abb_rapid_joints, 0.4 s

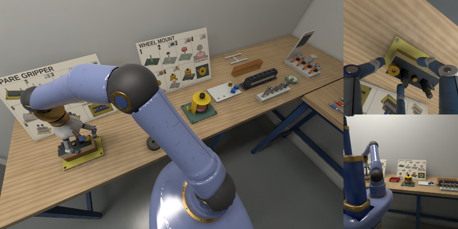R joints -38 37 24 82 -15 65 -37, 370 423 101, -1 -1 -100, -19 98 -1, 73, tips 0 -44 146, 39 23 147, -39 22 147. Torso joints 531. Base. Head -14 54. Camera 11 133 666, 57 -14 -81, -24 -97 0
MoveAbsJ [-38.1,37.0,23.8,82.0,-15.4,65.0,-36.5], vmax, fine, tool0;
g_MoveTo 73.4;
Set_thumb [0.0,-44.3,146.3];
Set_index [38.9,22.6,146.5];
Set_middle [-39.1,22.0,146.9];
Set_torso [531.4];
Set_base [0.0,0.0,0.0];
Set_head [-14.1,54.0];

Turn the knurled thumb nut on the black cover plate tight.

MoveAbsJ [-40.9,42.4,23.3,72.1,-16.4,69.3,-36.2], vmax, fine, tool0;
g_MoveTo 74.3;
Set_thumb [0.0,-44.6,146.2];
Set_index [39.1,22.7,146.6];
Set_middle [-39.4,22.1,146.9];
